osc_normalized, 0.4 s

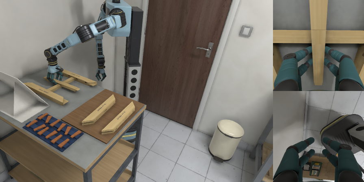R 149 -281 572, 0 0 -100, -83 56 0, 20, tips 19 -18 131, 19 18 131, -19 18 131, -19 -18 131. L 533 256 875, -1 2 -100, 71 71 0, 23, tips 19 19 131, 19 -20 130, -19 -20 131, -19 20 131. Base. Camera 340 1622 1634, -26 -81 -53, -96 26 8

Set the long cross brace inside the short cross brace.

[0.000, 0.000, 0.000, 0.000, 0.000, 0.000, 0.65, 0.000, 0.000, 0.000, 0.000, 0.000, 0.000, 0.000, 0.000, 0.000, 0.000, 0.000, 0.000, 0.004, 0.000, 0.058, 0.000, 0.000, 0.000, 0.85, 0.000, 0.000, 0.000, 0.000, 0.000, 0.000, 0.000, 0.000, 0.000, 0.000, 0.000, 0.000, 0.000, 0.000, 0.000]
